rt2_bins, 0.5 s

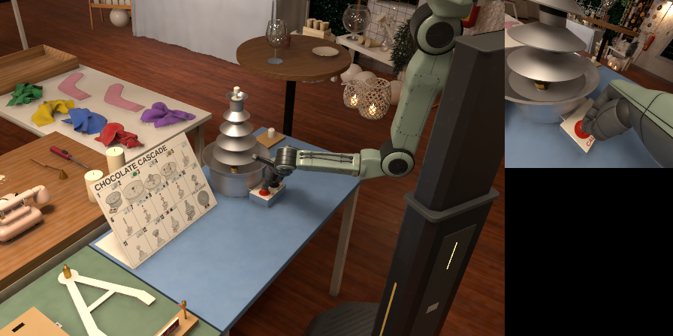R 445 272 78, 23 24 -94, 72 -69 0, 0, tips 19 48 148, 23 61 150, 8 53 77, -14 50 68. Base. Camera -770 996 1113, 73 -40 -56, -46 -89 3

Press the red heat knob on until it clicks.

0 128 127 132 128 129 128 255 128 128 128 128 128 128 128 128 128 128 129 127 128 128 128
